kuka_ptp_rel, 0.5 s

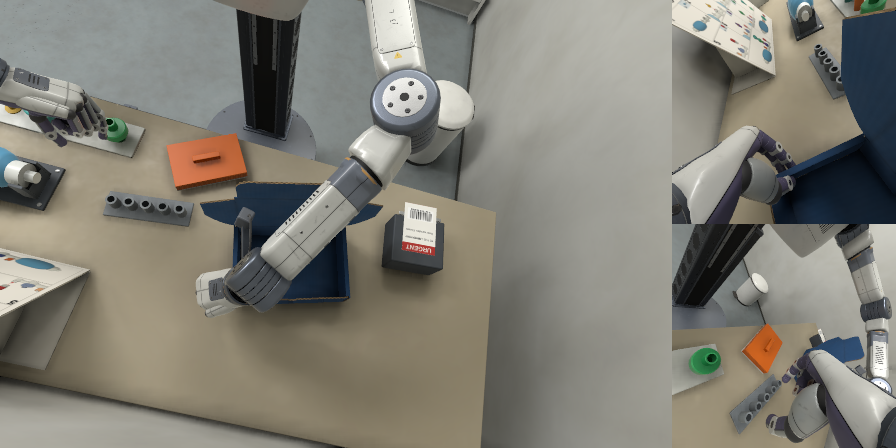R joints 61 58 -57 108 109 -76 -82, 472 -183 976, 28 15 -95, -50 87 -1, 32, tips 15 14 124, 15 79 125, 6 44 75, -10 40 66, -22 39 59. L joints 89 22 -112 56 122 -56 -44, 648 130 863, -17 21 -96, -34 91 25, 5, tips 14 -35 125, 24 -53 126, 6 -56 125, -10 -43 56, -22 -42 51. Torso joints 693. Camera 745 222 1612, -34 10 -93, -20 96 18

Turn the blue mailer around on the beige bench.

R: PTP_REL {A1 -0.16, A2 0.01, A3 -0.05, A4 -0.04, A5 -0.07, A6 0.12, A7 -0.15}
R: GRIP(32.5)
L: PTP_REL {A1 0.65, A2 -1.58, A3 -3.78, A4 -5.01, A5 -0.17, A6 5.12, A7 17.48}
L: GRIP(0.0)
L: SET_thumb({thumb_x 1.6, thumb_y 0.1, thumb_z -0.1})
SET_torso({t1 1.4})
